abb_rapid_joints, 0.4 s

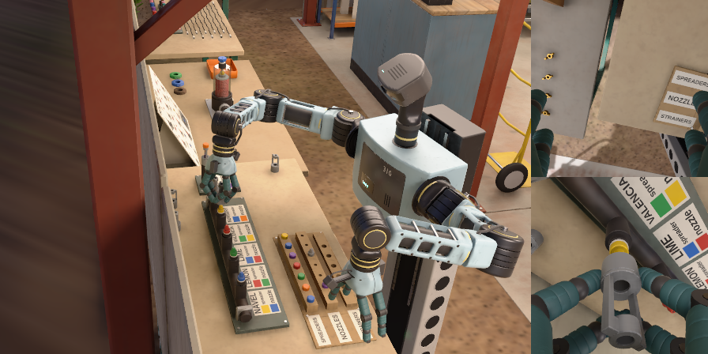R joints 91 57 -77 102 -87 89 101, 512 -219 1036, 18 17 -97, -58 81 3, 21, tips 18 -18 129, 19 19 130, -19 4 125, -19 -4 125. L joints 135 65 -116 86 -73 106 -70, 462 401 1126, 0 0 -100, 0 -100 0, 112, tips 19 66 131, 19 -66 131, -19 -66 131, -19 66 131. Torso joints 677. Base. Camera 1113 1166 2076, -40 -74 -54, -89 45 5
T_ROB_R: MoveAbsJ [91.5,56.5,-76.9,102.1,-87.1,89.4,100.5], vmax, fine, tool0;
T_ROB_R: g_MoveTo 21.2;
T_ROB_R: Set_thumb [17.7,-18.0,128.9];
T_ROB_R: Set_index [18.6,19.5,130.3];
T_ROB_R: Set_middle [-18.6,4.5,125.3];
T_ROB_R: Set_ring [-18.6,-4.5,125.3];
T_ROB_L: MoveAbsJ [134.7,64.8,-115.8,86.5,-72.9,106.3,-70.0], vmax, fine, tool0;
T_ROB_L: g_MoveTo 111.7;
T_ROB_L: Set_thumb [18.6,66.1,131.0];
T_ROB_L: Set_index [18.6,-66.1,131.0];
T_ROB_L: Set_middle [-18.6,-66.1,131.0];
T_ROB_L: Set_ring [-18.6,66.1,131.0];
Set_torso [677.2];
Set_base [0.0,0.0,0.0];

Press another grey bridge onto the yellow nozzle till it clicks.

T_ROB_R: MoveAbsJ [89.2,57.0,-77.8,102.6,-88.3,87.1,102.0], vmax, fine, tool0;
T_ROB_R: g_MoveTo 6.3;
T_ROB_R: Set_thumb [18.2,17.2,105.9];
T_ROB_R: Set_index [19.6,-32.4,80.3];
T_ROB_R: Set_middle [-18.6,-31.1,89.2];
T_ROB_R: Set_ring [-18.6,31.1,89.2];
Set_base [-0.3,0.0,0.0];
